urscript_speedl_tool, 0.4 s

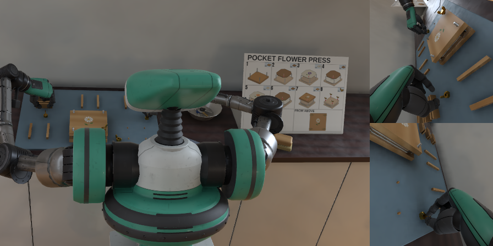R 7 1157 1585, 8 96 28, -86 -8 51, 0, tips 15 42 124, 18 54 125, 7 43 68, -10 40 60, -21 40 54. L -366 1124 1526, -4 92 39, -96 8 -27, 7, tips 15 -31 124, 16 -62 125, 6 -43 74, -10 -40 66, -22 -39 60. Base. Camera 1184, 7 60 80, 99 -12 0

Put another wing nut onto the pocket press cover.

speedl(in_tool([-0.006, 0.007, -0.031, -0.01, 0.01, -0.01]), a=5) # right
rq_move(254) # right
set_thumb([0.000, 0.000, 0.000]) # right
set_index([0.000, 0.000, 0.000]) # right
set_middle([0.000, 0.000, -0.006]) # right
set_ring([0.000, 0.001, -0.003]) # right
set_little([-0.001, 0.002, -0.006]) # right
speedl(in_tool([0.000, 0.000, 0.000, 0.00, 0.00, 0.00]), a=5) # left
rq_move(235) # left
set_thumb([0.000, 0.000, 0.000]) # left
set_index([0.000, 0.000, 0.000]) # left
set_middle([0.000, 0.000, 0.000]) # left
set_ring([0.000, 0.000, 0.000]) # left
set_little([0.000, 0.000, 0.000]) # left
set_base([0.000, 0.000, 0.000])
